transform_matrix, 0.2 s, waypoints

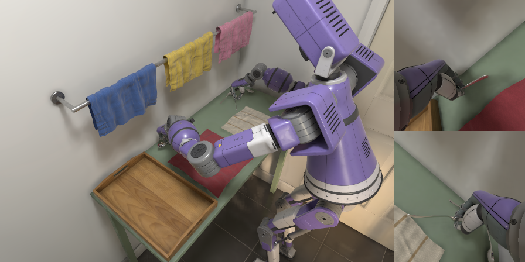R 556 -290 51, 0 0 -100, 99 16 0, 4, tips 15 36 123, 24 50 126, 6 59 124, -10 43 56. L 610 221 47, 0 0 -100, -99 14 0, 0, tips 15 -40 124, 23 -52 126, 6 -53 125, -10 -43 56. Base. Camera -116 832 972, 49 -55 -68, -76 -65 -2
right matrix: -0.161 0.987 0.001 0.556 0.987 0.161 0.000 -0.290 0.000 0.001 -1.000 0.051; gripper: 0.004; thumb: 0.015 0.036 0.123; index: 0.024 0.050 0.126; middle: 0.006 0.059 0.124; ring: -0.010 0.043 0.056
left matrix: -0.142 -0.990 0.000 0.610 -0.990 0.142 0.000 0.221 0.000 0.000 -1.000 0.047; gripper: 0.000; thumb: 0.015 -0.040 0.124; index: 0.023 -0.052 0.126; middle: 0.006 -0.053 0.125; ring: -0.010 -0.043 0.056
base: 0.000 0.000 0.000

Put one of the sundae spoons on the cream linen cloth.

right matrix: -0.153 0.988 0.001 0.555 0.988 0.153 0.000 -0.289 0.000 0.001 -1.000 0.051; gripper: 0.000; thumb: 0.017 0.042 0.121; index: 0.023 0.045 0.123; ring: -0.010 0.042 0.056
left thumb: 0.015 -0.047 0.122; index: 0.022 -0.048 0.124; middle: 0.006 -0.051 0.124
